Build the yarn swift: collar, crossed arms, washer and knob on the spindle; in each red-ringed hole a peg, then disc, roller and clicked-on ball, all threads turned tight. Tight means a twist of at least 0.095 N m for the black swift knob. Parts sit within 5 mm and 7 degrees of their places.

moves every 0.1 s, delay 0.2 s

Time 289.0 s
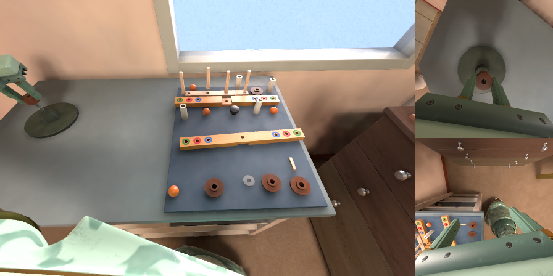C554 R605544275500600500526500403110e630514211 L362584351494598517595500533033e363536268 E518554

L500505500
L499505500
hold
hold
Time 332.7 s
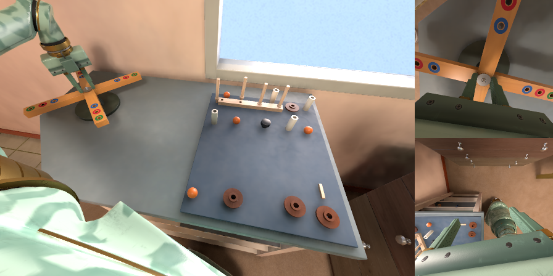C552 R611545250500600501504501400110e621514182 L390587377499600500580501559029e379535305 E530552

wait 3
L499499500
L499499500500500500513
hold
hold
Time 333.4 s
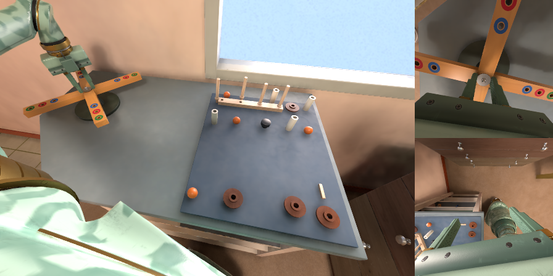C552 R611545250500600500504500400110e621514182 L390587377499600500580501559029e379535305 E530552

hold
L501498499
L504490498
L511483497500499500504
L528485495500498500500
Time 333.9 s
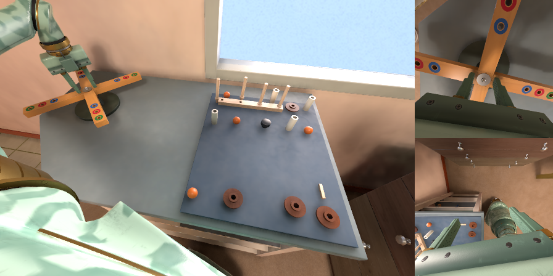C552 R611545250500600500504500400110e621514182 L391587377499600500580501559042e379535305 E530552

L545492492499497500500
L555496490499497500500
L556498489500497500500
L557498488500496499500
